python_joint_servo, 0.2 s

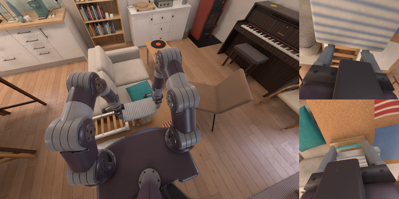R joints 2 39 23 109 -3 10 92, 392 -202 190, -1 -1 -100, -100 0 1, 72. L joints -15 32 39 95 -2 15 -73, 393 98 184, -1 1 -100, -100 0 1, 72. Torso joints 843. Base. Camera 8 -23 944, 50 -16 -85, -30 -95 0
right.servo_j([0.029, 0.673, 0.400, 1.906, -0.056, 0.173, 1.598])
right.gripper.move(0.072)
left.servo_j([-0.270, 0.554, 0.681, 1.652, -0.030, 0.269, -1.272])
left.gripper.move(0.072)
torso.move(0.843)
base.move(0.000, 0.000, 0.000)

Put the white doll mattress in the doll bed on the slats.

right.servo_j([0.023, 0.674, 0.397, 1.909, 0.007, 0.170, 1.541])
left.servo_j([-0.276, 0.554, 0.678, 1.650, 0.009, 0.268, -1.305])
base.move(0.000, 0.004, 0.000)
